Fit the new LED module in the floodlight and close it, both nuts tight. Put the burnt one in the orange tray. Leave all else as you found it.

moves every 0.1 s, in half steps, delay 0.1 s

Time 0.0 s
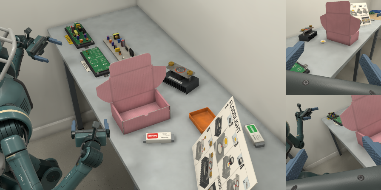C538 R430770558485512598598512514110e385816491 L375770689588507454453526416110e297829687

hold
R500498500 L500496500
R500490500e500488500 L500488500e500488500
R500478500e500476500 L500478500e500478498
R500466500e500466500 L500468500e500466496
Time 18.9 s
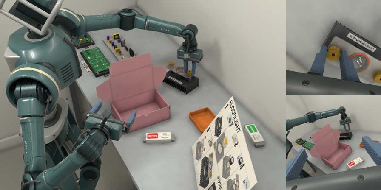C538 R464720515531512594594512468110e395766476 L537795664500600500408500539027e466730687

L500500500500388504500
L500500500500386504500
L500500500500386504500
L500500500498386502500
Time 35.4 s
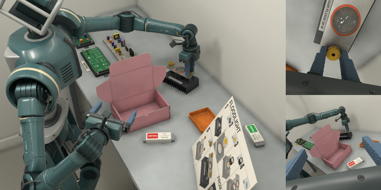C538 R464720515531512594594512468110e395766476 L537794664501600501563499578027e465733687

hold
L500500500498500500510
L500500500498500500508
hold
hold
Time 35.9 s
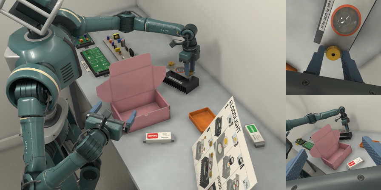C538 R464720515531512594594512468110e395766476 L537794664501600500562499578035e465733687

L500500500500524500500
L500500500500568500500
L500500500500602498500
L500500500500612498500
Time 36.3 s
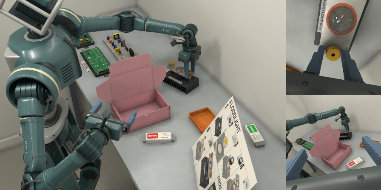C538 R464720515531512594594512468110e395766476 L537794664500600500578500562035e465733686

L500500500500612498500
L500500500500614496500
L500500500500614496500
L500500500500612498500
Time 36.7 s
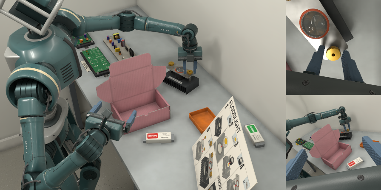C538 R465720515531512594594512468110e395766476 L537794664500600500599500485035e465732687

L500500500502612498500
L500500500500614496500
L500498500500612496500
L500500500500612498500
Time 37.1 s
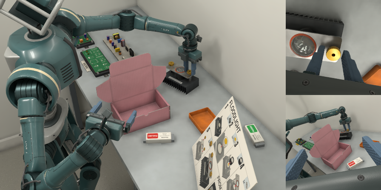C538 R465720515531512594594512468110e395766476 L537794664500600500564500423035e466731687

L500500500500612498500
L500500500500614498500
L500500500500614496500
L500500500500614496500
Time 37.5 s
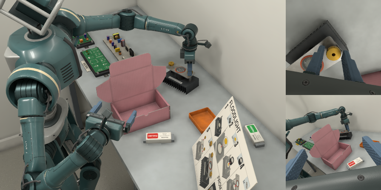C538 R465720515531512594594512468110e395766476 L537794664500600500477500403035e466731687

L500500500500612498500
L500500500500612498500
L500500498500612498500
L500500500500614496500
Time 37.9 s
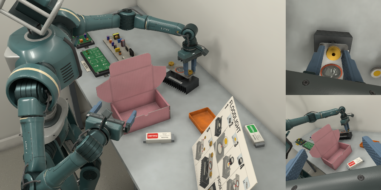C538 R464720515531512594594512468110e395766476 L537794664500600500418500443035e466730687

L500500500500614496500
L500500500500612498500
L500500500500612498500
L500500500500614498500
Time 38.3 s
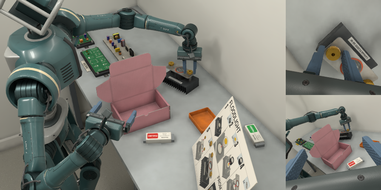C538 R464720515531512594594512468110e395766476 L537794664500600500405500532035e466730687

L500500500500612498500
L500500500500612498500
L500500500500588498465
L500500500500544498500
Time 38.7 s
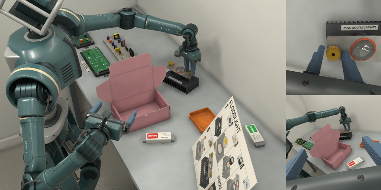C538 R464720515531512594594512468110e395766476 L537794664500600500460500591035e466729687

hold
hold
L500500500500474500500
L500500500500430502500
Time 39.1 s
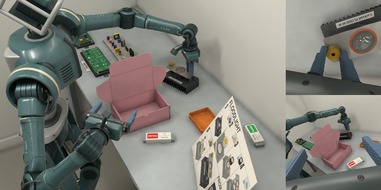C538 R464720515531512594594512468110e395766476 L537794664500600500478500598027e466729687

L500500500500400502500
L500500500500388502500
L500500500500388504500
L500500500500386504500
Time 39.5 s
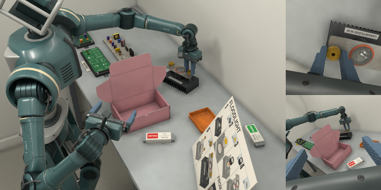C538 R464720515531512594594512468110e395766476 L537794664500600500432500573027e466729687

L500500500500386502500
L500500500500388502500
L500500500500388504500
L500500500498388504500
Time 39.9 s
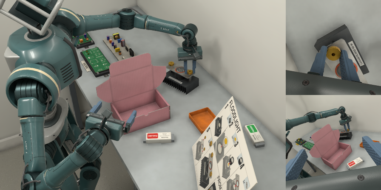C538 R464720515531512594594512468110e395766476 L537794664500600500401500489027e466730687

L500500500498386502500
L500500500498386502500
L500500500498386504500
L500500500498388504500
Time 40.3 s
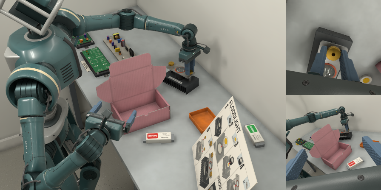C538 R464720515531512594594512468110e395766476 L537794664501600500441501419026e465731687

L500500500498388504500
L500500500498386502500
L500500500498386502500
L500500500498388502500
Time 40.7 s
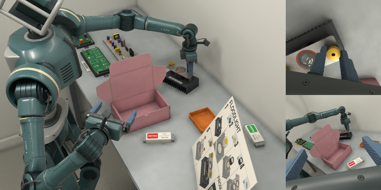C538 R464720515531512594594512468110e395766476 L537794664500600500520500402026e466732687

L500500500498388502500
L500500500500386502500
L500500500500386504500
L500500500498388504500
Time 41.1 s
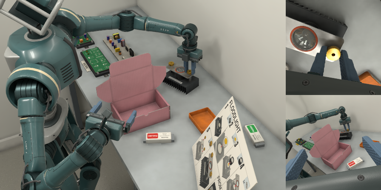C538 R464720515531512594594512468110e395766476 L537794664501600500580500440026e465732687

L500500500500388504500
L500498502500386504500
L500496500500386504500
L500496500500388502500
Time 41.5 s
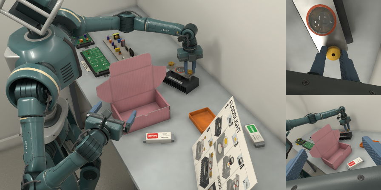C538 R464720515531512594594512468110e395766476 L537794664500600500596500529026e465733686

L500496500500412502500
L500496502500456500500
L500498500
hold
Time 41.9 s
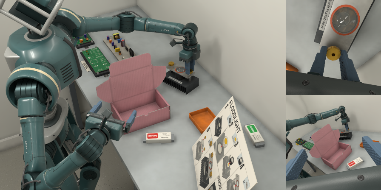C538 R464720515531512594594512468110e395766476 L537793664500600500563500578026e465734686

hold
L500486500500510500500
L500468500500518500500
L500456500500522500500
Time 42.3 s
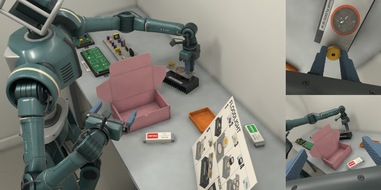C538 R464720515531512594594512468110e395766476 L537793664500600500563500578026e465733687

L500456500500524500500
L500472500500516500500
hold
hold
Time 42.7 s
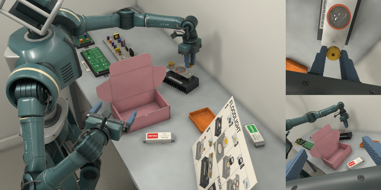C538 R464720515531512594594512468110e395766476 L537784664500600500575500566026e465730688

L500500500
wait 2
L495484511500508500500
L489472527500520500500
L475480557500540498500e472486547
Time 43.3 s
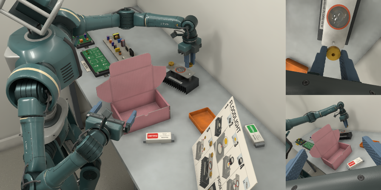C538 R465720515531512594594512468110e395766476 L537783664500600500576500564026e465729688

L466502582500560498500e458490560
L461520598500570498500
L460530600500572500500
L461536598500572500500
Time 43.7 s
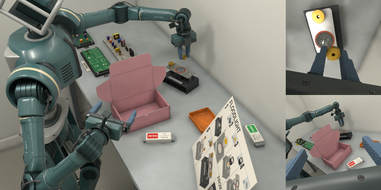C538 R464720515531512594594512468110e395766476 L531782680501600500595499531026e457727700

L461544594500570498500
L464558588502564498500
L469570577502556498500
L478584558502544498500
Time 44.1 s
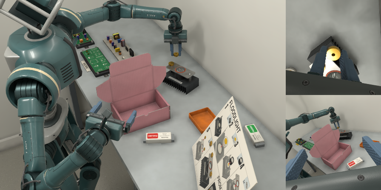C538 R464720515531512594594512468110e395766476 L522792700500600500598500481026e447729708

L484592542500530498500
L492580521500516500500
L497562508
L500542502502502500500
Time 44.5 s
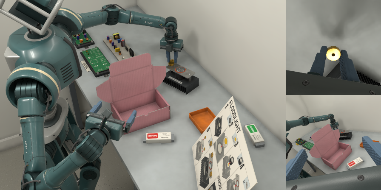C538 R464720515531512594594512468110e395766476 L518810710500600499591500458026e446735708

L500530500
L500516500
hold
hold
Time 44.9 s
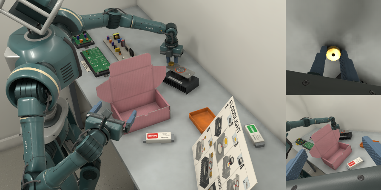C538 R464720515531512594594512468110e395766476 L518817710500600500590500457026e447738706

L500502500500500500516
hold
hold
hold
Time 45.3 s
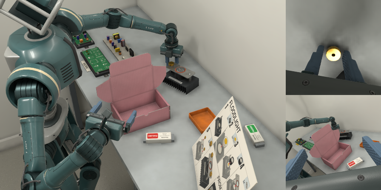C538 R465720515531512594594512468110e395766476 L518817710500600500590500457042e447738706

L500486500500502500500
L500466498500504500500
L495448494500524498500
L486444485500556498500
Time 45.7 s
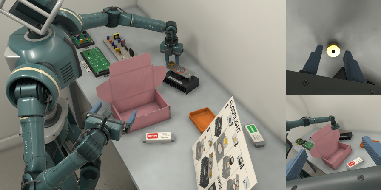C538 R465720515531512594594512468110e395766476 L518814710500600500590500456042e446736707

L480450480500580500500
L480460478500590500500
L478468478500592500500
L478472478500592500500
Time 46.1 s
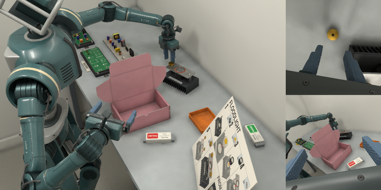C538 R464720515531512594594512468110e395766476 L514803706500600500549500413042e441732712

L482474476500594498500
L486474475500594498500
L490474477500592500500
L494474477500592500500e496484504
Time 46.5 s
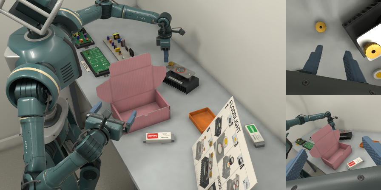C538 R464720515531512594594512468110e395766476 L511797701500600500483500402042e438729715

L498476476500594498500
L500476476500594498500
L504476476500592500500
L510476475500592500500
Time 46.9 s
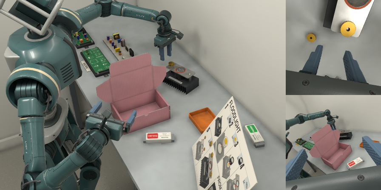C538 R464720515531512594594512468110e395766476 L510792696500600500430500429042e438726716

L514476475500592498500
L518476474500594498500
L518478474500594498500
L518484476500592498500
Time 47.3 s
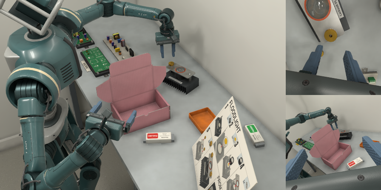C538 R464720515531512594594512468110e395766476 L513787691500600500401500489042e441726714

L516496478500582500500
L512512483500564500500
L509518487500542500500
L504512496500520498500
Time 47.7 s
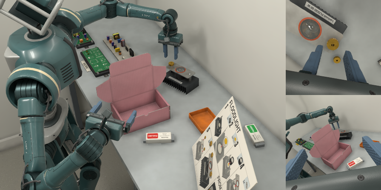C538 R465720515531512594594512468110e395766476 L516787686499600500413500550042e445726711

hold
L498500500
hold
L500500500
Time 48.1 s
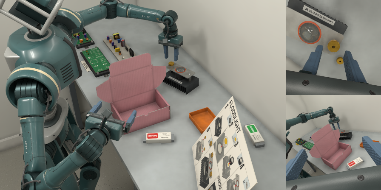C538 R464720515531512594594512468110e395766476 L517787685500600500416500554042e445727711

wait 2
L498516498
L497532494
L498538496
L500530498
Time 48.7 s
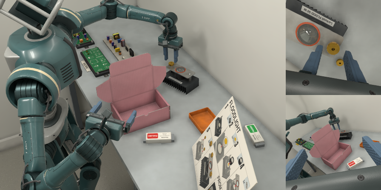C538 R464720515531512594594512468110e395766476 L516791685500600500416500554042e445728710

L500518500
hold
hold
L500500500500500500460
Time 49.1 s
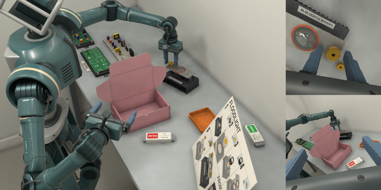C538 R464720515531512594594512468110e395766476 L516795685500600500416500554042e445729710

L500500500500500500460
L500500500500500500463
hold
hold
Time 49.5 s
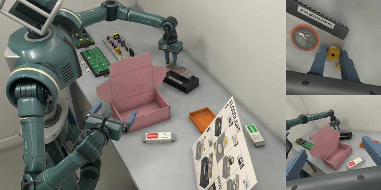C538 R464720515531512594594512468110e395766476 L516795685500600500416500554027e445729710

hold
L500500500500492500500e504494500
L500500500500452502500e502494500
L500500500500418502500
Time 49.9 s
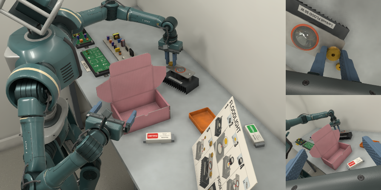C538 R464720515531512594594512468110e395766476 L516795685500600500413500549026e445729710

L500500500500436502500
hold
hold
hold
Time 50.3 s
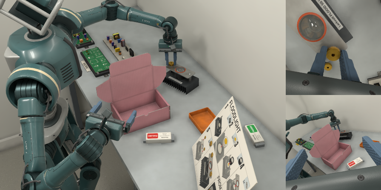C538 R464720515531512594594512468110e395766476 L516795685500600500401500515026e445729710

hold
hold
L498500500
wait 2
L498500500500454502500
L498500500500406504500
L498500500500386504500
L496500500498388504500
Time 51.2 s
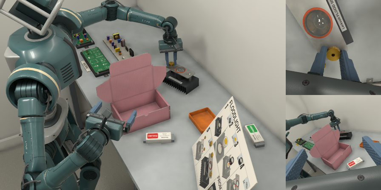C538 R465720515531512594594512468110e395766476 L516795685501600500400501493026e445729710

L496500500498388504500
L496500500498386504500
L496500500498386504500
L496500498498386504500
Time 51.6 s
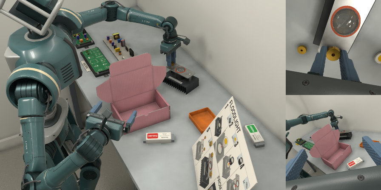C538 R465720515531512594594512468110e395766476 L517795685501600500438501422026e445730710

L496500498497384506500
L496500498496384504500
L496500498496386504500
L496500498498386504500e500496500
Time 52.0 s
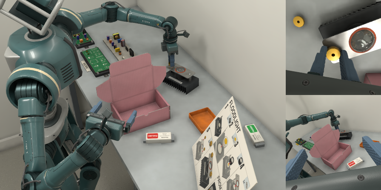C538 R465720515531512594594512468110e395766476 L517795685501600501527500404026e445731710

L496498496498386504500
L496498496498386502500
L496498496498388502500
L496498496498386504500
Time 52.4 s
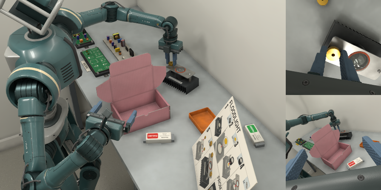C538 R465720516531513594594512468110e395766476 L516795685501600501589500455026e445731710

L498498496498386504500
L498498496498386502500
L498498496498386502500
L498498496498396502500
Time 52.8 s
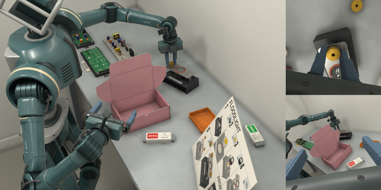C538 R465720515531512594594512468110e395766476 L516795685501600501593499536026e444732710

L500498496498432502500
hold
hold
L500500498
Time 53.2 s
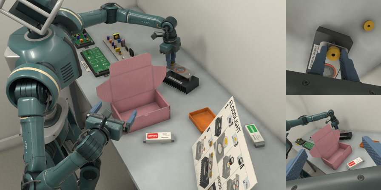C538 R465720516531512594594512468110e395766476 L516795685501600501564498577026e444733710

L500500498498500502510
L500500498498500502509
hold
L500498500498500500500
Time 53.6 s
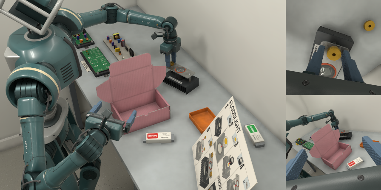C538 R464720515531512594594512468110e395766476 L516795685500600501564499577035e445733709

L500498500498508500500
L500500500500546498500
L500502500500588498500
L500500500500608498500
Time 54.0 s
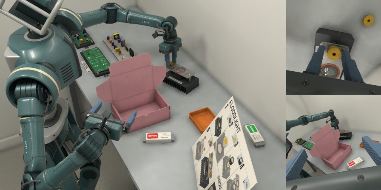C538 R464720515531512594594512468110e395766476 L516795685500600500580500560035e445733709

L500500500500610498500
L500500500500612498500
L500500500502614498500
L500500500502614498500e502488502
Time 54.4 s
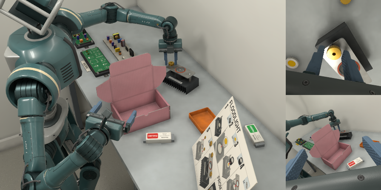C538 R464720515531512594594512468110e395766476 L516795685500600500599500483035e445732710

L500500500500612498500
L500498502500612498500
L500500500500614498500
L500500500500612498500
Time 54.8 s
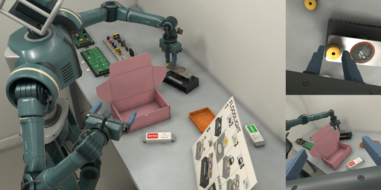C538 R464720515531512594594512468110e395766476 L516795685500600500554500416035e445731710

L500500500500612498500
L500500500500612496500
L500500500500612496500
L500500500500612498500
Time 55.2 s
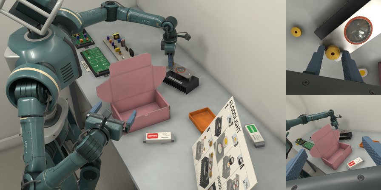C538 R464720515531512594594512468110e395766476 L516795685500600500475500403035e445730710

L500500500500612498500
L500500500500614498500
L500500500502614498500
L500500500502612498500
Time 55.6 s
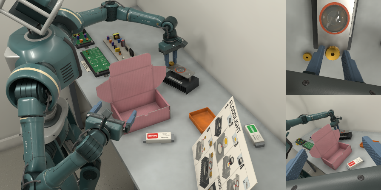C538 R465720515531512594594512468110e395766476 L516795685500600500417500444035e445730710

L500500500500612498500e500488502
L500500500500612498500
L500500502500612498500
L498502500500612498500
